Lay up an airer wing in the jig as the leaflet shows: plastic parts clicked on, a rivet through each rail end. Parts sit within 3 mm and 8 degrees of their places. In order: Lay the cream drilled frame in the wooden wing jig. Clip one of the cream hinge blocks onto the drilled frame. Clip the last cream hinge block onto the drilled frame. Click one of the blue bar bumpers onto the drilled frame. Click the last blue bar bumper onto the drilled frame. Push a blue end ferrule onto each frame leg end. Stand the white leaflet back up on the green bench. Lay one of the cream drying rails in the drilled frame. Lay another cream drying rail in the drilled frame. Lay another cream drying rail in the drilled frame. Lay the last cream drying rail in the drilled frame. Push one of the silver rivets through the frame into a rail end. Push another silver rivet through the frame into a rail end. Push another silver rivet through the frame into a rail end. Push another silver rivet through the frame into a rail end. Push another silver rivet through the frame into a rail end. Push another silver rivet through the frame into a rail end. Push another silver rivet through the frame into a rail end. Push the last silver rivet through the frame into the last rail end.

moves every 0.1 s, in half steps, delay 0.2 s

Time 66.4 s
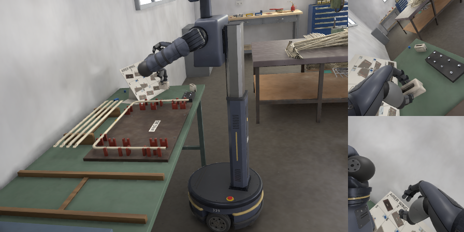C522 R457605815429571502429429502028t515525624i523568625m506568625r490540566l478539559e579608849 L465652798500600500464500407026t515476624i524436626m507435625r490458556l478458551e446601697

hold
hold
B500500500
Le510518500
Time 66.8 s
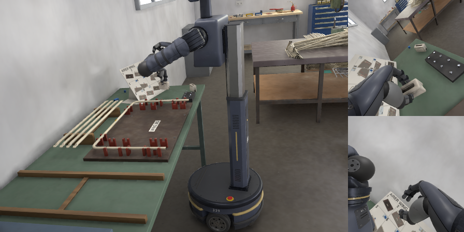C522 R458605815429571502430429502028t515525624i523568625m506568625r490540566l478539559e579608849 L465652798500600500464500407026t515476624i524436626m507435625r490458556l478458551e446601697

Le524544501
Lm500504499r500499499e536560502
Le544562505
Le548560509
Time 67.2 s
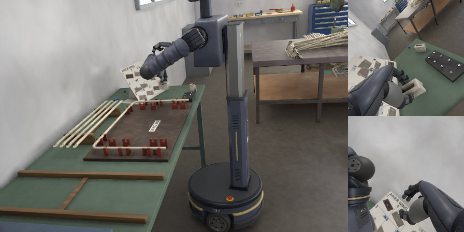C522 R457605815429571502429429502028t515525624i523568625m506568625r490540566l478539559e579608849 L465652798500600500464500407026t515476624i524436626m507435625r490458556l478458551e451609697

Le552556514
L502500501e554552518
Le559548522
Le558542523
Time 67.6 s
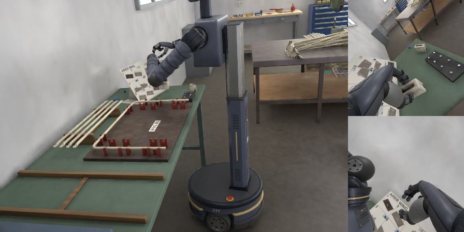C522 R457605815429571502429429502028t515525624i523568625m506568625r490540566l478539559e579608849 L465652798500600500464500407026t515476624i524436626m507435625r490457556l478458551e459619699

Le540526517
hold
hold
hold
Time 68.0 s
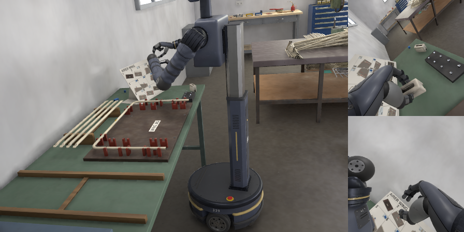C522 R458605815429571502429429502028t515525624i523568625m506568625r490540566l478539559e579608849 L465652798500600500464500407026t515476624i524436626m507435625r490457556l478458551e470627703

R498518496499506494500
R498542493497512488500
R494574488496522479500
R489600484494530471500
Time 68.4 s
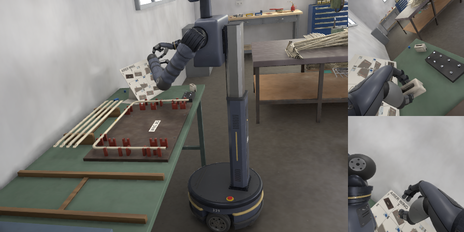C522 R457607814431572503428431504028t515525624i523568625m506568625r490540566l478539559e578609848 L465652798500600500464500407026t515476624i524436626m507435625r490457556l478458551e470627703

R487614480494532465500
R489610482495532466500e451568436 L498500496
R492586487496526475500 L494500481
R496558489496516482500 L489496464
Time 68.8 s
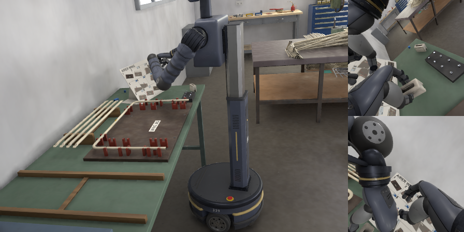C522 R456629812450586512418448523028t514526624i523568625m506568625r490540566l478539559e570625837 L465652798500600500464500407026t515476624i524436626m507435625r490457556l478458551e470627703

R499532492t504496501 L479492432502498501500
Rt503497501 L468496399e482512407
R501500498500502500500t501499500 L464500378499498502500e482508387
L463500372499498502500
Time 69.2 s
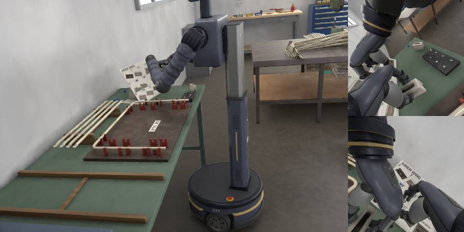C522 R455640810461591515415458533029t515525625i523568625m506568625r490540566l478539559e564632829 L460652784499600501465500406026t515476624i524436626m507435625r490457556l478458551e468630690

Rt499501500 L463500372500496500500
L463502372
L466502372499498502500
L466500372499498502500
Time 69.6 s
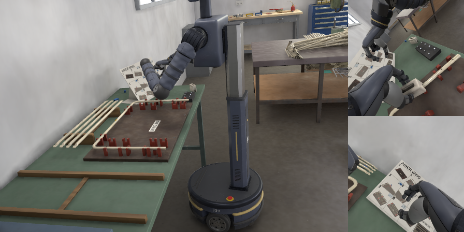C522 R455640810461591515416458534029t515525624i523568625m506568625r490540566l478539559e564632829 L453652760498600501467500406026t515476624i524436626m507435625r490457556l478458551e467630671

L467500370499498502500
L467500370500498500500
R500500500 L469500372500496500500e536462395
L471500371499496502500e541456401
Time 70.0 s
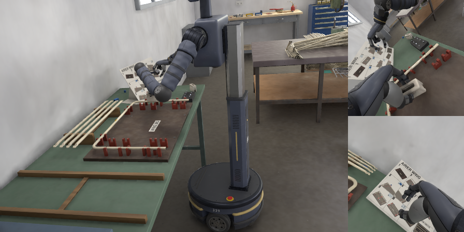C522 R455640810461591515416458534028t515525625i523568625m506568625r490540566l478539559e564632829 L446652733496600501468500405026t515476624i524436626m507435625r490457556l478458551e470625646

L474502371499498502500
L474500371499498502500
L475500369499498502500
L477500370499498502500
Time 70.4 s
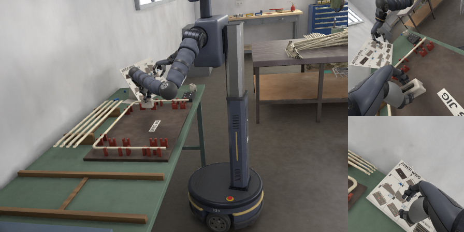C522 R455640810461591515416458534028t515525625i523568625m506568625r490540566l478539559e564632829 L440652705495600502471500404026t515476624i524436626m507435625r490457556l478458551e479616624

L481500371499496502500e547432438
L484500371
L485500369500498500500
L488500369502498501500
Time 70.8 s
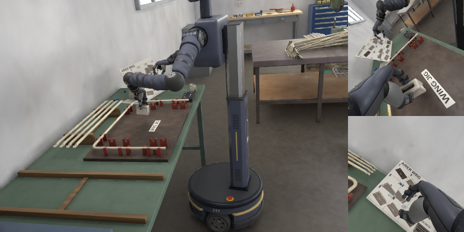C522 R455640810461591515416458534028t515525625i523568625m506568625r490540566l478539559e564632829 L435652677494600502473500404026t515476624i524436626m507435625r490457556l478458551e489600607

L491502368499498502500
L495504369499496502500t502487497m499503500
L497502368
L499502367
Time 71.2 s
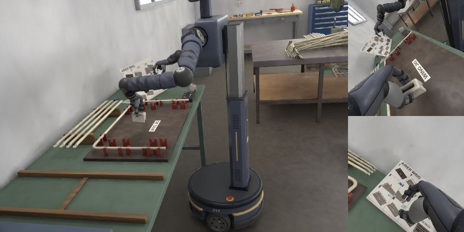C522 R455640810461591515416458534028t515525625i523568625m506568625r490540566l478539559e564632829 L432651646491600503475501403026t515476624i524436626m507435625r490457556l478458551e501594601

L499502367497498500500
L499504367497496500500e498480493
L500506370e483470492
L498510379498498499500e471474498
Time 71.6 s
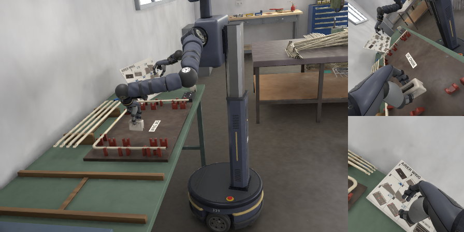C522 R455640810461591515416458534028t515525625i523568625m506568625r490540566l478539559e564632829 L432651621490599503476501403026t515476624i524436626m506435626r490457556l478458551e504595600

L499528404498498499500e466488505
L500542433498498499500e466500509
L502542464e477508510
L501530488e490508507
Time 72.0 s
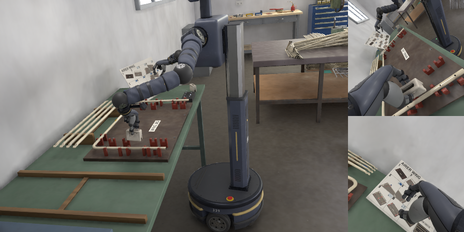C522 R455640810461591515416458534028t515525625i523568625m506568625r490540566l478539559e564632829 L431655598490599503478501403026t516476624i524436626m506435626r490457556l478458551e498590600

L503516500t502488497i498509497m500504498e498504503
L502506501499500502500e503500500
hold
hold
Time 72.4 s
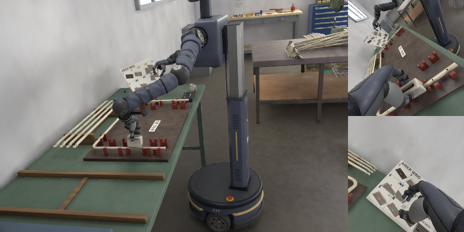C522 R455640810461591515416458534028t515525625i523568625m506568625r490540566l478539559e564632829 L431660595490599502478500402025t516476624i523436626m506435625r490457556l478458551e495591601

L501498506498498499500
L500498510497496500500
L501506508
L500512503
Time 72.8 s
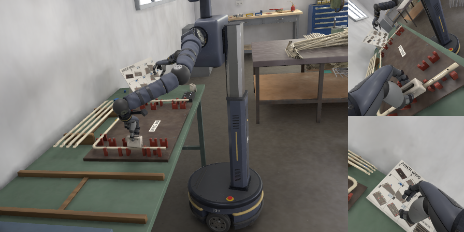C522 R455640810461591515416458534028t515525625i523568625m506568625r490540566l478539559e564632829 L431660596489599501479499402025t516476624i523436626m506435625r490457556l478458551e496591601

L500514500
L500514500t501487497i499508498
L503508500
L504502501
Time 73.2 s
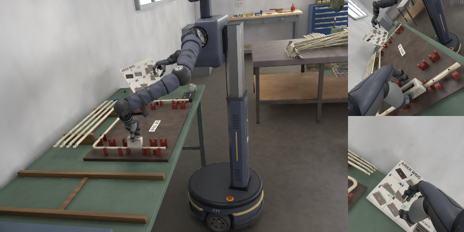C522 R455640810461591515416458534028t515525625i523568625m506568625r490540566l478539559e564632829 L431663597489599501480499402025t516476624i523436626m506435625r490457556l478458551e496592601

L504502501
L502502501500500497500
L497504500499500492500
L494504501497500488500
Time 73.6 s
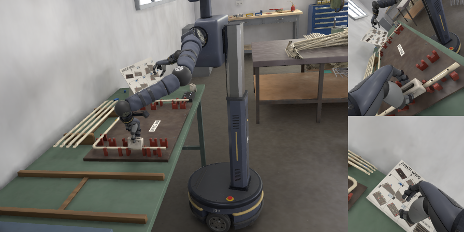C522 R455640810461591515416458534028t515525625i523568625m506568625r490540566l478539559e564632829 L432664597489599501480499402026t516476624i523436626m506435625r490457556l478458551e497593601

L492506501497500488500
L492508501498500489500t500488498
L492514501
L492520504
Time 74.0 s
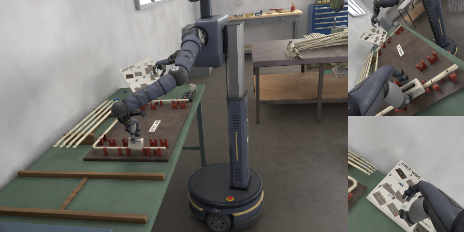C522 R456640810461591515416458534028t515525625i523568625m506568625r490540566l478539559e564632829 L432664597498600499479499402025t516476624i523436626m506435625r490457556l478458551e492593603

L495522504
L496516502t498487497i499507498m500502500
hold
L496514502500500500500
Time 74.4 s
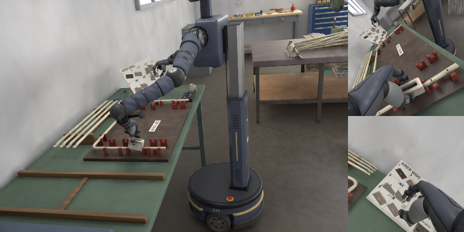C522 R456640810461591515416458534028t515525625i523568625m506568625r490540566l478539559e564632829 L431666597499600499480499402025t517477625i523437626m506436625r490457556l478458551e489594604

hold
hold
L498506503
L498498503t496487497
